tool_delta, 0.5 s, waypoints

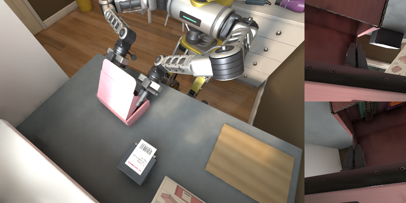R -242 563 471, -53 64 -56, 70 -4 -71, 2. L -96 587 330, -57 44 -69, 78 4 -62, 2. Base. Camera 1459, -4 87 49, 100 5 0

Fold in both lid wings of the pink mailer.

R502500501501496499498 L504501503501496500498 B500500500
